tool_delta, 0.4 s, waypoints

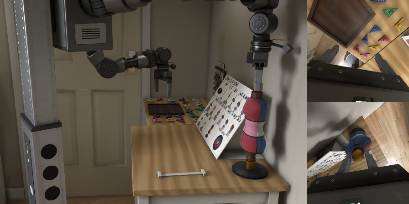R 358 235 1078, 0 100 0, -31 0 -95, 40. L 54 414 1724, 0 100 0, 53 0 -85, 110. Base. Camera 556, 0 26 96, 100 -1 0

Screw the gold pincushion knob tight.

R500500500500500406500 L500500500 B500500500
